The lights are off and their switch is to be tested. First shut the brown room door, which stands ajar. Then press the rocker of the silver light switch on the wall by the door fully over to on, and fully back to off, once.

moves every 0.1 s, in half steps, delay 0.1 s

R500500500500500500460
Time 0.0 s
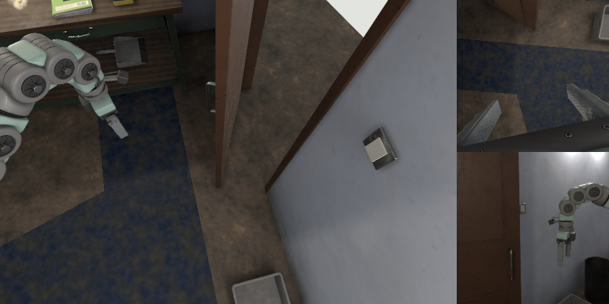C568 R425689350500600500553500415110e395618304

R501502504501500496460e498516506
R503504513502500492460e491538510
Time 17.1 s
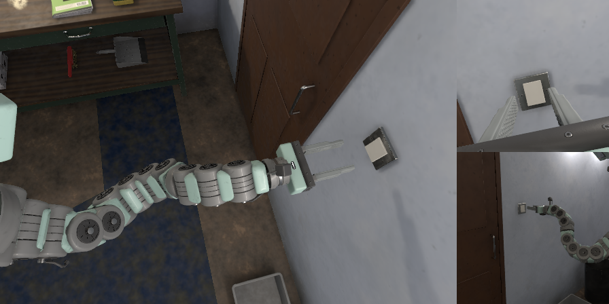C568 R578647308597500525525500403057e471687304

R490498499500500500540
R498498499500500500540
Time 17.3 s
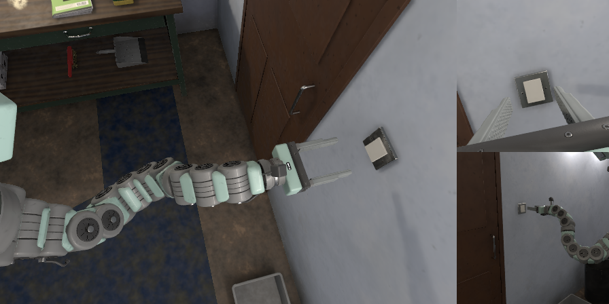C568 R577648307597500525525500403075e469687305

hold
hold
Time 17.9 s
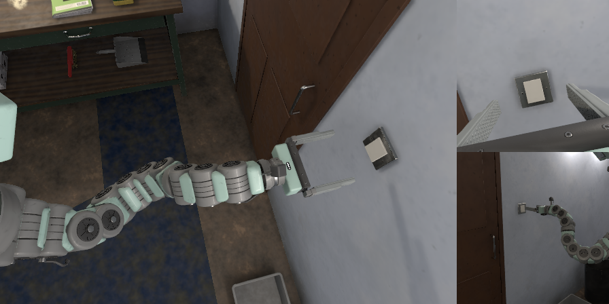C568 R577647307597500525525500403110e469687305

hold
hold
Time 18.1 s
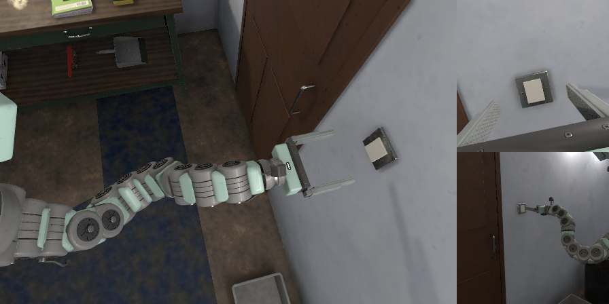C568 R577647308597500525525500403110e469687305

hold
hold
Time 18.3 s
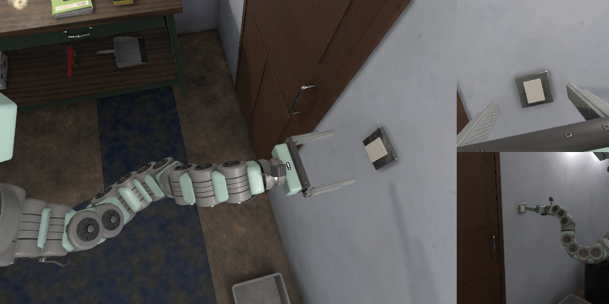C568 R577647308597500525525500403110e469687305

hold
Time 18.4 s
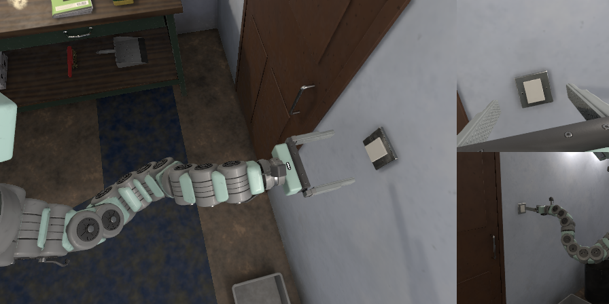C568 R577647308597500525525500403110e469687305

hold
hold
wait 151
done
